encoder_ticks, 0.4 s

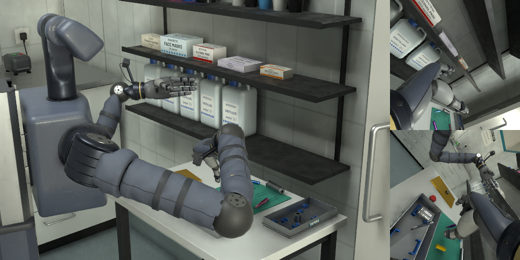R joints 67 39 -67 113 98 -53 -49, 449 14 932, 24 33 -91, -31 92 25, 52, tips 15 2 124, 15 94 125, 6 44 74, -10 40 66, -21 39 59. L joints 11 24 38 122 77 -64 64, 500 349 1108, 49 -86 9, -87 -50 0, 96, tips 15 12 123, 21 -106 124, 4 -106 125, -13 -107 122, -28 -104 102. Torso joints 619. Camera -145 -1388 1589, 35 88 -33, 93 -37 -2
2807,2488,1285,3329,3159,1442,1489,52,15,2,124,15,94,125,6,44,74,-10,40,66,-21,39,59,2176,2326,2482,3440,2928,1316,2779,96,15,12,123,21,-106,124,4,-106,125,-13,-107,122,-28,-104,102,619

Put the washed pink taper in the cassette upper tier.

2847,2383,1271,3056,3243,1299,1275,27,16,19,107,17,74,108,6,44,74,-10,40,66,-21,39,59,2176,2326,2482,3439,2929,1316,2777,96,15,12,123,21,-106,124,4,-106,125,-13,-107,122,-28,-104,102,619
